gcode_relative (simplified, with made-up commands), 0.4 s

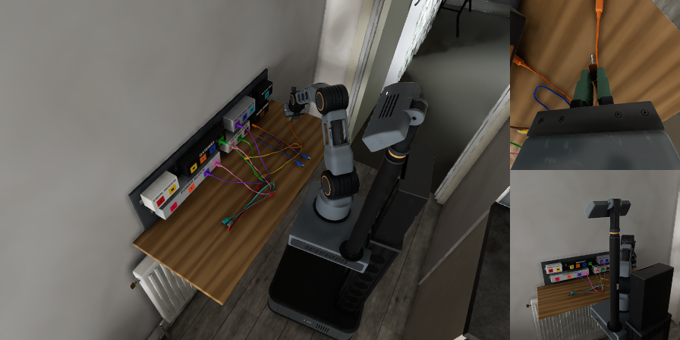R 396 -421 980, 25 -34 -91, -79 -61 0, 11. Base. Camera 35 859 2099, 26 -59 -76, -92 -40 0

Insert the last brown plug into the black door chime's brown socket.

G91 G1 X28.4 Y12.8 Z2.7 A-0.4 B-0.4 C15.5 S0.0
